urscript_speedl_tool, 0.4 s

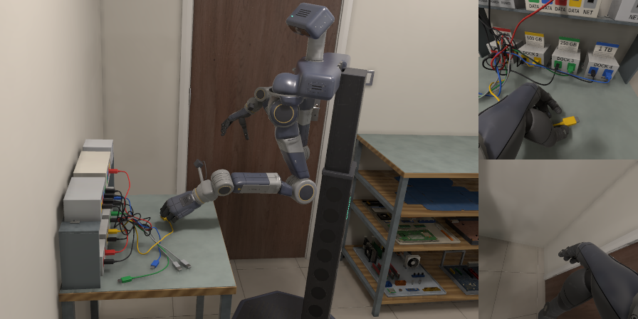R 34 700 2129, 0 100 0, -95 0 30, 96, tips 15 -12 123, 21 106 124, 4 106 125, -13 107 122, -28 104 102. L -186 799 1512, -40 76 50, 78 0 62, 13, tips 15 -27 124, 15 -66 126, 6 -44 74, -10 -40 66, -22 -39 59. Base. Camera 834, 3 36 93, 100 -8 0

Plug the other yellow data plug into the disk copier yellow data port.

speedl(in_tool([0.000, 0.000, 0.000, 0.00, 0.00, 0.00]), a=5) # right
rq_move(0) # right
set_thumb([0.000, 0.000, 0.000]) # right
set_index([0.000, 0.000, 0.000]) # right
set_middle([0.000, 0.000, 0.000]) # right
set_ring([0.000, 0.000, 0.000]) # right
set_little([0.000, 0.000, 0.000]) # right
speedl(in_tool([0.006, -0.004, 0.044, 0.02, -0.01, 0.02]), a=5) # left
rq_move(227) # left
set_thumb([0.000, -0.005, 0.000]) # left
set_index([0.001, 0.003, 0.000]) # left
set_middle([0.000, 0.000, 0.000]) # left
set_ring([0.000, 0.000, 0.000]) # left
set_little([0.000, 0.000, 0.000]) # left
set_base([0.000, 0.000, 0.000])
